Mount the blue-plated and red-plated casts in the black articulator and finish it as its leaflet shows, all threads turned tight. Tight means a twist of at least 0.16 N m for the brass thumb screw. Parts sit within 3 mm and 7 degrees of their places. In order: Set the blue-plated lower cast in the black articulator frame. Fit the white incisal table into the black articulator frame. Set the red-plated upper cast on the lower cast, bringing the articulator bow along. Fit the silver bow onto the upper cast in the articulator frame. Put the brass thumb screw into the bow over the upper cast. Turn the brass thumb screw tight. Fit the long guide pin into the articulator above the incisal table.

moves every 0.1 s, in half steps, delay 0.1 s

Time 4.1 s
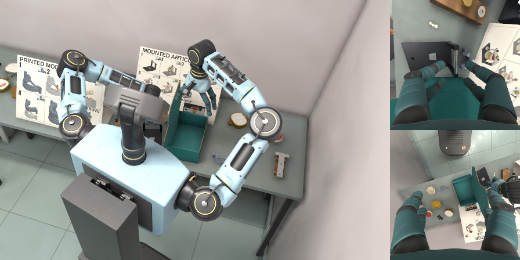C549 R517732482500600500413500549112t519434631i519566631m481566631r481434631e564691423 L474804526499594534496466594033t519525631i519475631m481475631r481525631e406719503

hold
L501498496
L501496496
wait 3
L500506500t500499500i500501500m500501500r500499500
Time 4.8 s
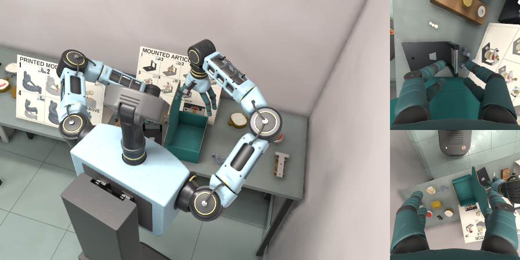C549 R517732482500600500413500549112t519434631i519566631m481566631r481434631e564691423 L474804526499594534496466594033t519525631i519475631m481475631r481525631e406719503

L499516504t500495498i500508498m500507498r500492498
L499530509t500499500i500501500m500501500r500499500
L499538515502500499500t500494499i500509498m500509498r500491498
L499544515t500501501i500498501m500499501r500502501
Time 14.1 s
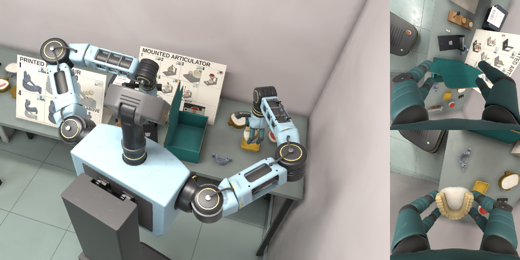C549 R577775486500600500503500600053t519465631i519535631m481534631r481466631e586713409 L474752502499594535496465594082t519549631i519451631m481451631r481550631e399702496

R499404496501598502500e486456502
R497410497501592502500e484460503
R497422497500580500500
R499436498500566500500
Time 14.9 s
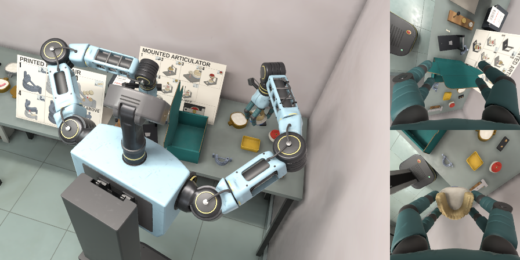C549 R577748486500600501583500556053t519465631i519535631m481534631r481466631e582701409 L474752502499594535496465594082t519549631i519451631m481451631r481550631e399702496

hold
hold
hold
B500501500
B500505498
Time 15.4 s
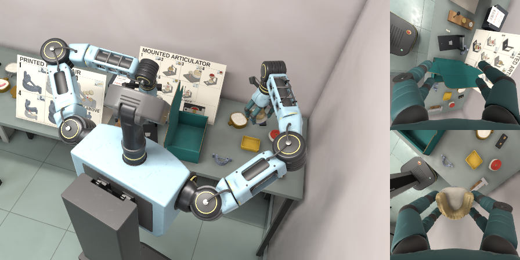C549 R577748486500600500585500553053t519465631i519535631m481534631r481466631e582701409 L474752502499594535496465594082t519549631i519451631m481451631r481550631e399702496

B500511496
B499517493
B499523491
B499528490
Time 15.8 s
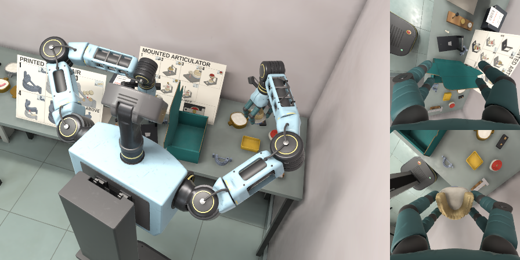C549 R575748486499600501585500552053t519465631i519535631m481534631r481466631e578701410 L472752503499594535497465594082t519549631i519451631m481451631r481550631e396702499

B499533488
B499538486
B499543484
B498547482
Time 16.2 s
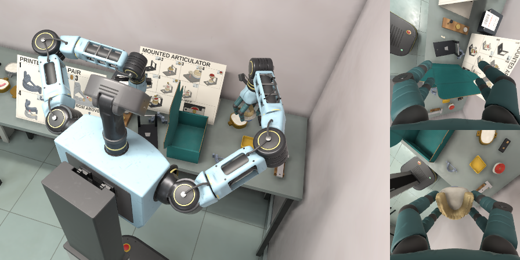C549 R566748489500600501587500549053t519465631i519535631m481534631r481466631e566701412 L463752510500594535500465594082t519549631i519451631m481451631r481550631e388702508

B498551481
B499554480
B499557478
B499561477
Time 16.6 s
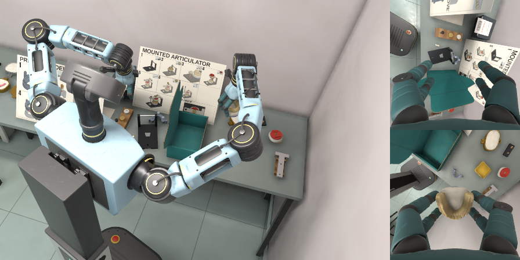C549 R551748494500600501590500544053t519465631i519535631m481534631r481466631e548701417 L450752520502594535506465594082t519549631i519451631m481451631r481550631e375702523

B498563476
B498565476
B498566475
B499568475
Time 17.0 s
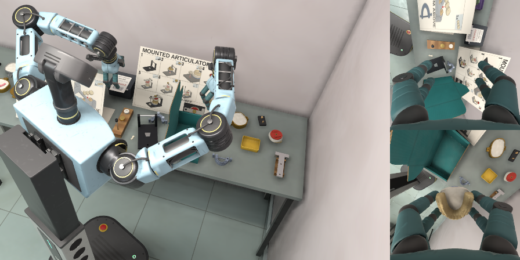C549 R535748501500600501593500537053t519465631i519535631m481534631r481466631e525701425 L435752535505594534512465593082t519549631i519451631m481451631r481550631e361702543

B499568474
B499568474
B498567475
R498498497 B498566475
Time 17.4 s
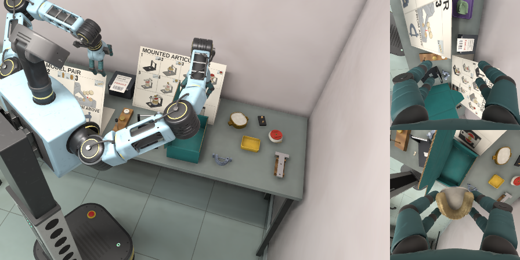C549 R516748510500600501595500530053t519465631i519535631m481534631r481466631e501701435 L420752552508594534520465592082t519549631i519451631m481451631r481550631e347702566

B499565475
B499563476
B498561478
B498558479
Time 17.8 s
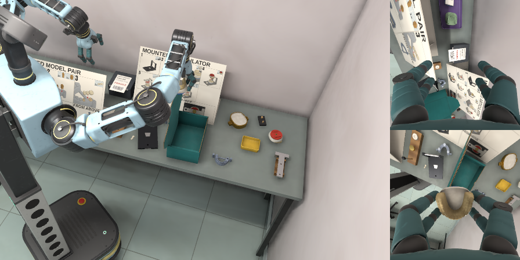C549 R500748520500600501597500523053t519465631i519535631m481534631r481466631e479701446 L407752569510594533527465590082t519549631i519451631m481451631r481550631e335702588

B499554479
B499551481
B499547483
B499542484
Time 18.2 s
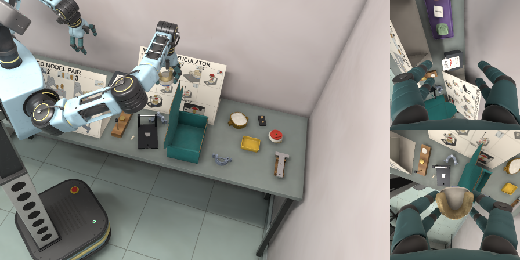C549 R488748528500600500599500517053t519465631i519535631m481534631r481466631e461701457 L398752583512594532532466588082t519549631i519451631m481451631r481550631e326702608

B499537485
B499533487
B499528490
Ri501466490m501466489r501533490 B499522492
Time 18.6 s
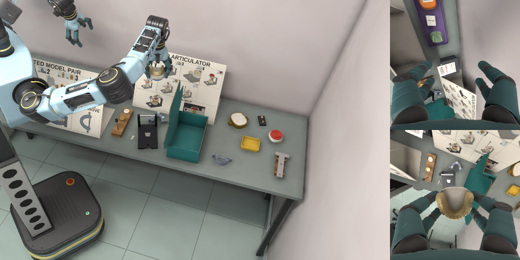C549 R478748536500600500599500512053t519465631i519535631m481534631r481466631e449701465 L391752595514594532536466587082t519549631i519451631m481451631r481550631e321702622

B499516494
B499511496
Ri501466490m501466489r501533490
Ri501466490m501466489r501533490
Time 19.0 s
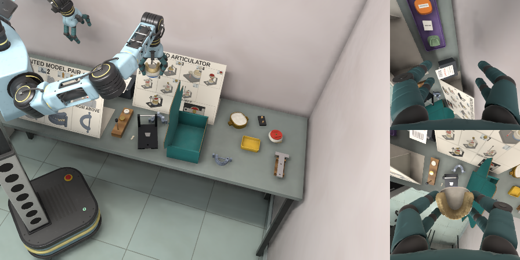C549 R474748540500600500600500510053t519465631i519535631m481534631r481466631e444701469 L388752600514594531538466586082t519549631i519451631m481451631r481550631e319702629

Ri501466490m501466489r501533490
Ri501466490m501466489r501533490
Ri501466490m501466489r501533490
Ri501466490m501466489r501533490
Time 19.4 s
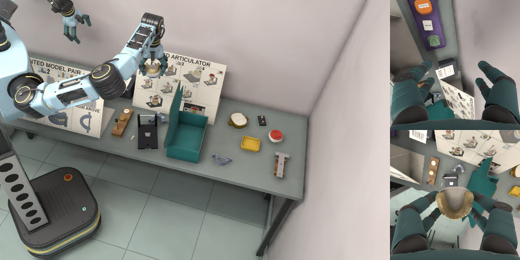C549 R474748539500600501600500510053t519465631i519535631m481534631r481466631e444701469 L388752600514594532538465586082t519549631i519451631m481451631r481550631e319702629

Ri501466490m501466489r501533490
Ri501466490m501466489r501533490
Ri501466490m501466489r501533490
Ri501466490m501466489r501533490
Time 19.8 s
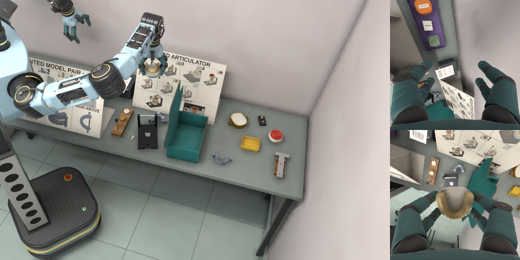C549 R474748540500600501600500510053t519465631i519535631m481534631r481466631e444701469 L388752600514594531538465586082t519549631i519451631m481451631r481550631e319702629

Ri501466490m501466489r501533490
Ri501466490m501466489r501533490
Ri501466490m501466489r501533490
R496506496i501466490m501466489r502533490
R496516493i502466490m502466489r502533490
R494536486i502466490m502466489r502533490
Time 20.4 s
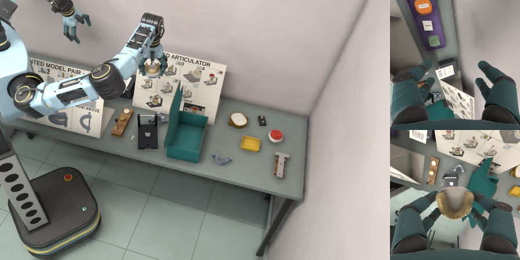C549 R474748539500600501600500510053t519465631i519535631m481534631r481466631e444701469 L388752600514594531538465586082t519549631i519451631m481451631r481550631e319702629

R496558479i502466490m502466489r502533490
R493584470i502466490m502466489r502533490
R492606463i502466490m502466489r502533490e510536462
R490622459i502466490m502466489r502533490e510540465
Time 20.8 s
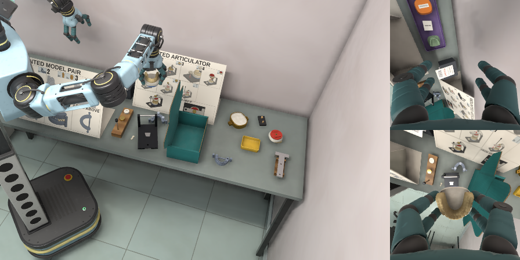C549 R473760536500600501600500510053t519465631i519535631m481534631r481466631e445705465 L388752600514594531538465586082t519549631i519451631m481451631r481550631e319702629

R489630458i502466490m502466489r502533490
R489632455i502466490m502466489r502533490
R489632455i502466490m502466489r502533490
R487632456i502466490m502466489r502533490e504546479
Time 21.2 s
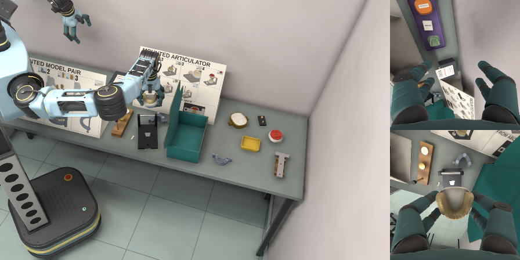C549 R472781529500600500600500510053t519465631i519535631m481534631r481466631e447713457 L388752600514594531538465586082t519549631i519451631m481451631r481550631e319702629

R487628456500498500500i502466490m502466489r502533490e503540486
R489614460i502466490m502466489r502533490e503538492
R490596467i502466490m502466489r502533490
R493570476i502466490m502466489r502533490
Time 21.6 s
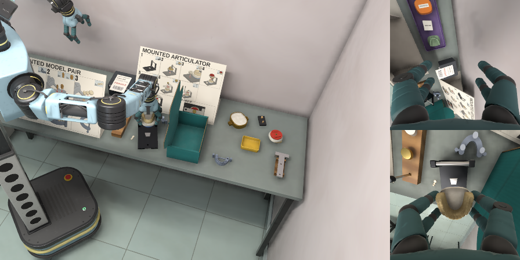C549 R470805522500600500599500511053t519465631i519535631m481534631r481466631e447721454 L388752600514594531538465586082t519549631i519451631m481451631r481550631e319702629

R494548483i502466490m502466489r502533490
R496524490i502466490m502466489r502533490
Ri502466490m502466489r502533490
Ri502466490m502466489r502533490
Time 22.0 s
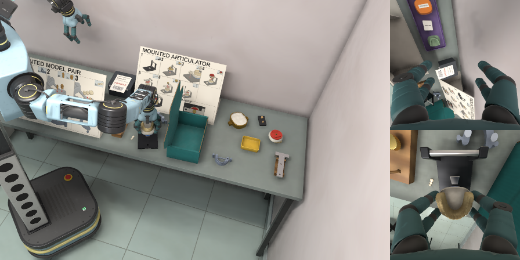C549 R469816518500600501599500511053t519465631i519535631m481534631r481466631e447726453 L388752600514594532538465586082t519549631i519451631m481451631r481550631e319702629

Ri502466490m502466489r502533490
Ri502466490m502466489r502533490
Ri502466490m502466489r502533490
R497502506i502466490m502466489r502533490
R496508513499502499500i502466490m502466489r502533490
R494520523i502466490m502466489r502533490
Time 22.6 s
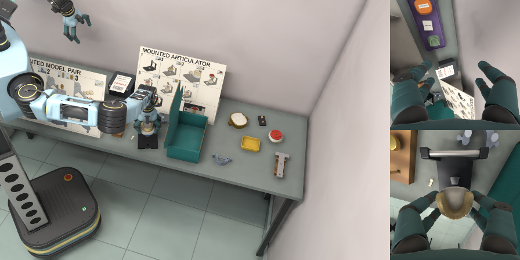C549 R469816519500600501599500511053t519465631i519535631m481534631r481466631e447726453 L388752600514594532538465586082t519549631i519451631m481451631r481550631e319702629

R494532531500502497500i502466490m502466489r502533490
R496542530i502466490m502466489r502533490
R496548521501502499500i502466490m502466489r502533490
R497546511i502466490m502466489r502533490
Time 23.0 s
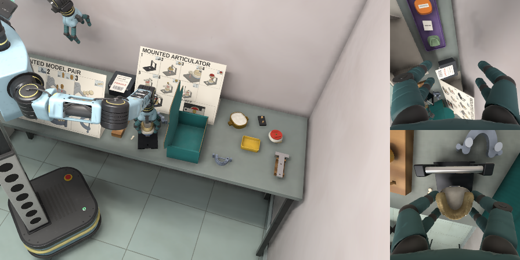C549 R469822524501600500600499509053t519465631i519535631m481534631r481466631e448729459 L388752600514594532538465586082t519549631i519451631m481451631r481550631e319702629

R497540503i502466490m502466489r502533490
R499530499i502466490m502466489r502533490
R499520499i502466490m502466489r502533490
R499512499i502466490m502466489r502533490
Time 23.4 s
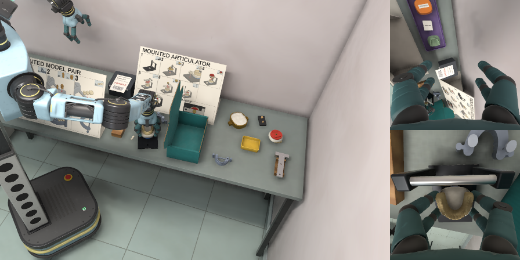C549 R469830525501600500600499509053t519465631i519535631m481534631r481466631e448733463 L388752600514594532538465586082t519549631i519451631m481451631r481550631e319702629

R499506499i502466490m502466489r502533490
R499504499i502466490m502466489r502533490
Ri502466490m502466489r502533490
Ri502466490m502466489r502533490
Ri502466490m502466489r502533490
Ri502466490m502466489r502533490
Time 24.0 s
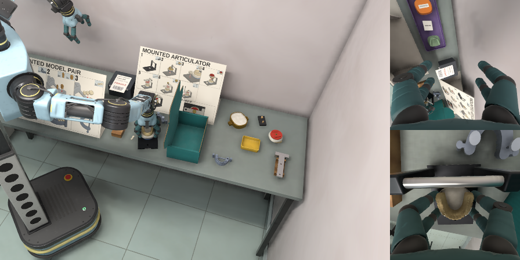C549 R469831525501600500600499509053t519465631i519535631m481534631r481466631e448734463 L388752600514594532538465586082t519549631i519451631m481451631r481550631e319702629

Rt499519496i502469492m502469491r502530492
Rt500509499i501486498m501486498r501514498
Rt500499500i500501500m500501500r500499500
Rt500497500i500503500m500503500r500497500
Rt500496500i500504500m500504500r500496500
Rt500491500i500508500m500509500r500491500
hold
Rt500495500i500505500m500506500r500494500
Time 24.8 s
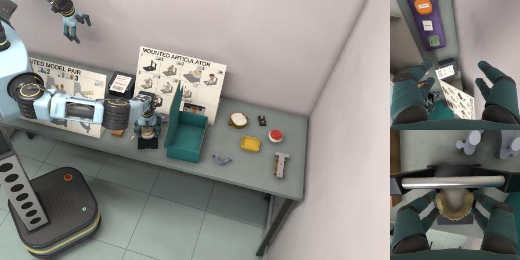C549 R469831525501600500600499509063t519460631i519539631m481539631r481461631e448734463 L388752600514594532538465586082t519549631i519451631m481451631r481550631e319702629

Rt500499500m500502500r500498500
hold
R499496499
R499494499e501490507
R497492500e501490507
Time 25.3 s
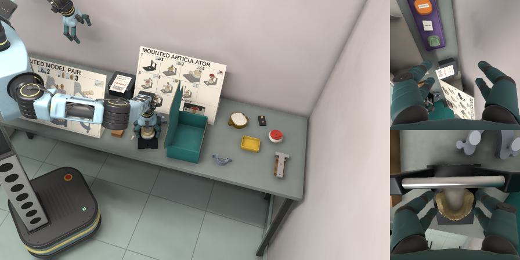C549 R469831525501600500600499509072t519455631i519544631m481544631r481456631e448734463 L388752600514594532538465586082t519549631i519451631m481451631r481550631e319702629

R497482500e501490501
R497470500
R499450499
R499432499500498500500
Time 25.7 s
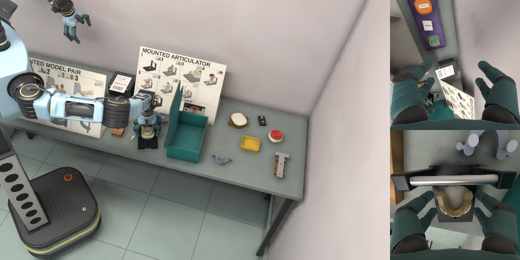C549 R469829525501600500600499509072t519455631i519544631m481544631r481456631e448732463 L388752600514594531538465586082t519549631i519451631m481451631r481550631e319702629

R494418503497490500500
R490412510497482500500
R480420523497470500500e500464508
R470436538496458501500
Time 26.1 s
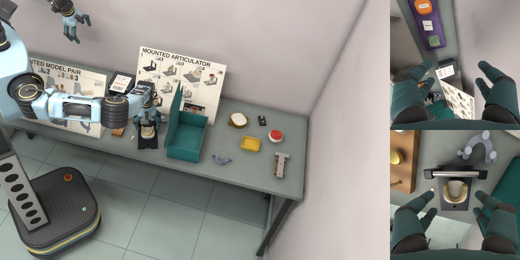C549 R468815525501600500599499514072t519455631i519544631m481544631r481456631e448726459 L388752600514594532538465586082t519549631i519451631m481451631r481550631e319702629

R454460559494446500500
R440486576493436499500
R429512585494432497500
R422528586494432497500e493510595
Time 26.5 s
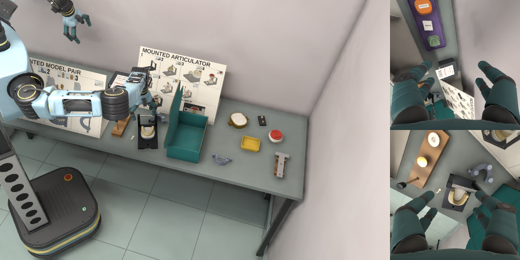C549 R461807535502600497590499544072t519455631i519544631m481544631r481456631e449722467 L388752600514594532538465586082t519549631i519451631m481451631r481550631e319702629

R426534576497440497500
R435536559497450497500
R450528541499462499500
R466520525500474500500
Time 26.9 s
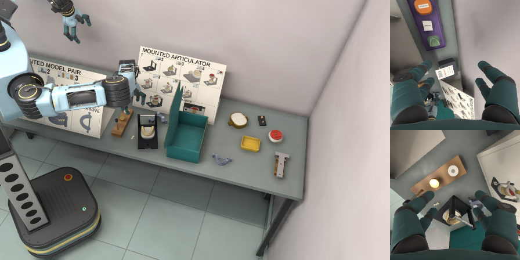C549 R448813549506600495567500575072t519455631i519544631m481544631r481456631e447725482 L388752600514594532538465586082t519549631i519451631m481451631r481550631e319702629

R479512513501486499500
hold
hold
hold
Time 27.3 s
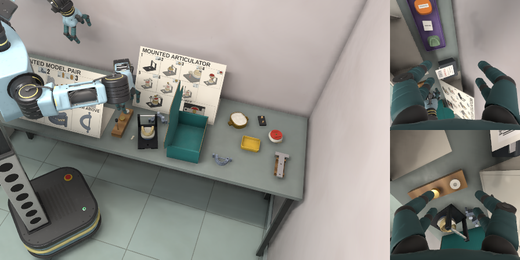C549 R444815553507600496557500582072t519455631i519544631m481544631r481456631e446726487 L388752600514594532538465586082t519549631i519451631m481451631r481550631e319702629

hold
hold
hold
R500500497
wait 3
R500500497t500509500i500492500m500492500r500508500
R500502497t500512500i500488500m500488500r500512500
R500506497t500512500i500488500r500512500
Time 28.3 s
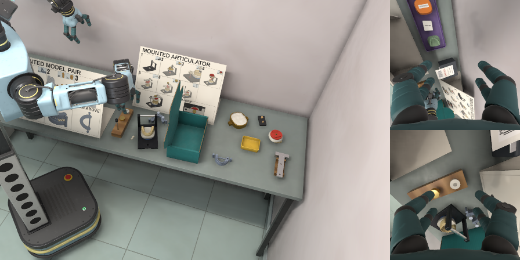C549 R444816553507600496557499582070t519457631i519543631m481543631r481457631e446726486 L388752600514594531538465586082t519549631i519451631m481451631r481550631e319702629

R499510499t500512500i500488500m500488500r500512500
R499512499
R500512497t500504499i500494499m500494499r500506499
R500512497501498501500t500504500i500496500m500496500r500504500
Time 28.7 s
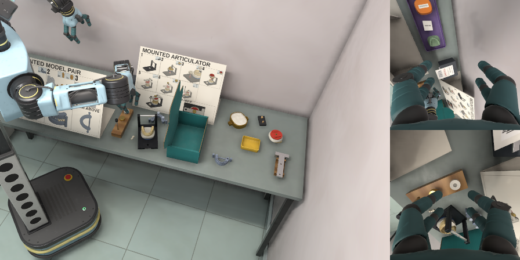C549 R444817553507600496557500582044t519470631i519531631m481531631r481469631e446727487 L388752600514594531538465586082t519549631i519451631m481451631r481550631e319702629

R500514497t500502500i500496499m500496499r500504499
R499514499t500505499i500492498m500492498r500508498
R499514499500500500500t500501500i500498500m500498500r500502500
R499512499t500504499i500494499m500494499r500506499
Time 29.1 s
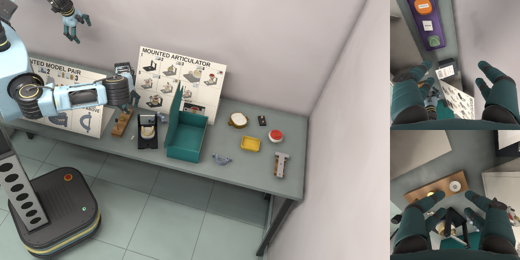C549 R444820552506600496557500582035t519475631i519526631m481526631r481474631e446729487 L388752600514594531538465586082t519549631i519451631m481451631r481550631e319702629

R500514497t500500501i500500501m500499501r500500501
R500518497t500504499i500494499m500494499r500506499
R500522497t500498501i500503501m500502501r500497501
R497528497m500503501
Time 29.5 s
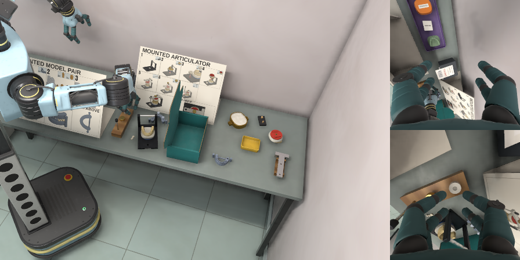C549 R444823552506600496557500582027t519478631i519521630m481521630r481479630e446731487 L388752600514594531538465586082t519549631i519451631m481451631r481550631e319702629

R499530499r500496501
R499524499500500500500t500499500
R499516499e496506510
hold
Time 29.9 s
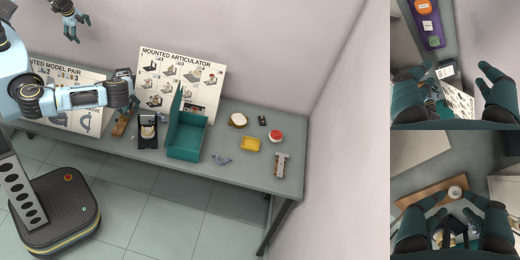C549 R444828552506600496557500582031t519476631i519523631m481523631r481477631e445734489 L388752600514594531538465586082t519549631i519451631m481451631r481550631e319702629

R499502499
hold
hold
Rt500504500i500495500m500495500r500505500
hold
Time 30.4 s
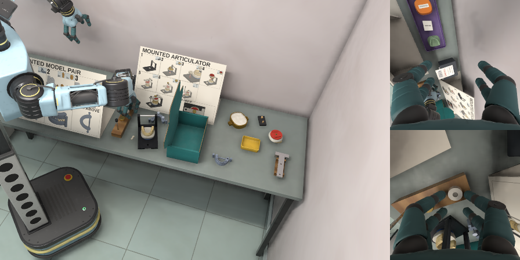C549 R444829552506600496557500582031t519476631i519524631m481523631r481477631e445734489 L388752600514594531538465586082t519549631i519451631m481451631r481550631e319702629

Rt500504500m500495500
Rt500504500i500495500m500495500r500505500
Rt499500500i500499500m500499500r500501500
Rt500503499i500494498m500494498r500505498
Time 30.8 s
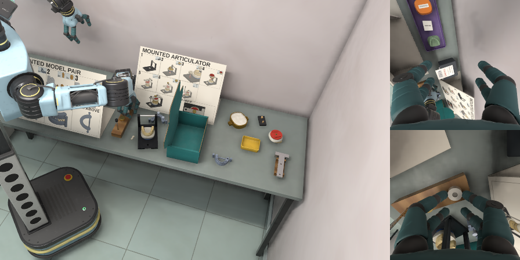C549 R444829553506600496557500582024t519480631i519520631m481518631r481481631e445734489 L388752600514594531538465586082t519549631i519451631m481451631r481550631e319702629

Rt500506498i500489496m500490496r500509496
Rt500508497i500487495m500488495r500512495
Ri500488496r500509497
Rt500508498i500488496m500494498r500506498
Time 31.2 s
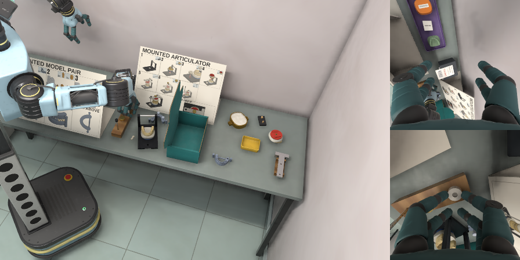C549 R444829552506600496557500582020t519482630i519518630m481510628r481489628e445734489 L388752600514594531538465586082t519549631i519451631m481451631r481550631e319702629

R500496497
R500488497r500502500
R499482499
R499480499
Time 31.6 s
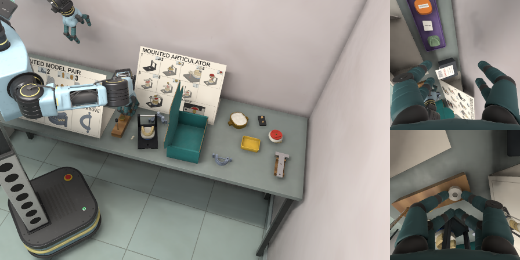C549 R444828552506600496557500582020t519482630i519518630m481506627r481493627e445733489 L388752600514594531538465586082t519549631i519451631m481451631r481550631e319702629

R499484499
hold
hold
hold
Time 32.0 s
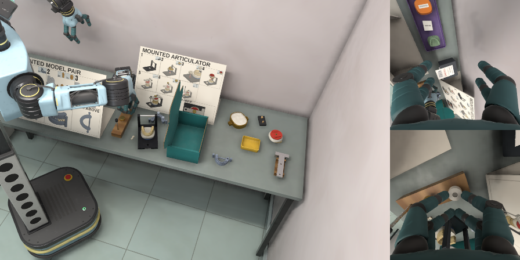C549 R444826552506600496557500582020t519482630i519518630m481507627r481493628e445732489 L388752600514594531538465586082t519549631i519451631m481451631r481550631e319702629

R500490497
R499482496
R501468493500504500500
R506458486500512500500
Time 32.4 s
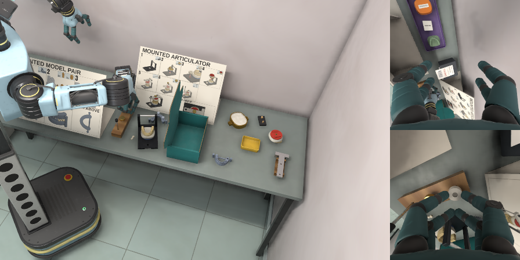C549 R444824552506600496557500582020t519482630i519518630m481507627r481493628e445731488 L388752600514594531538465586082t519549631i519451631m481451631r481550631e319702629

R513446470500526500500
R523436455500540500500
R534434435499558501500e512458435
R546438418499572501500e509458421
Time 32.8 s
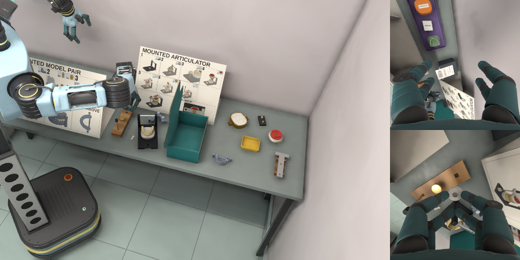C549 R447814547505600495571500571020t519482630i519518630m481507627r481493628e447726482 L388752600514594531538466586082t519549631i519451631m481451631r481550631e319702629

R553450405499584501500
R556466397499592501500
R553488394499596501500
R549512396499596501500
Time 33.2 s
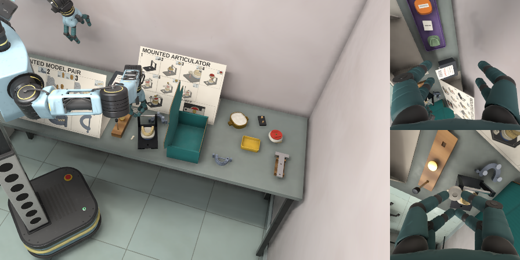C549 R457806530501600494597500526020t519482630i519518630m481507627r481493628e448720466 L388752600514594531538465586082t519549631i519451631m481451631r481550631e319702629

R540536401499592501500e492514432
R533554408499588501500
R523558421497576500500e490530450
R516554434497562500500e490534456
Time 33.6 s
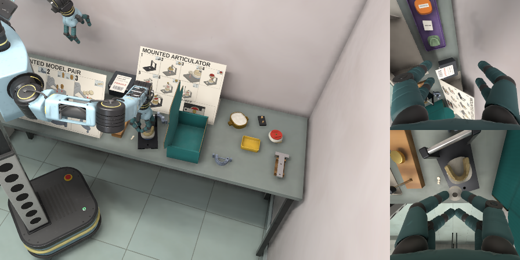C549 R464812513496600494595502469020t519482630i519518630m481507627r481493628e447723452 L388752600514594531538465586082t519549631i519451631m481451631r481550631e319702629

R510540453499544499500
R506526469500530500500
R501512484
R500504494
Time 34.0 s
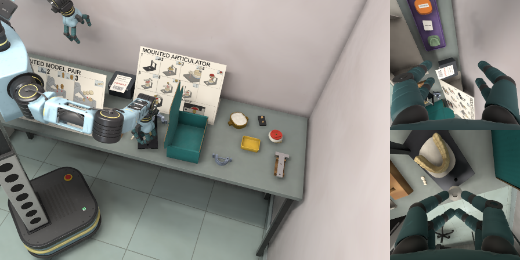C549 R466819505494600494584502446020t519482630i519518630m481507627r481493628e445728445 L388752600514594532538465586082t519549631i519451631m481451631r481550631e319702629

hold
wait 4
R496498501
hold
hold
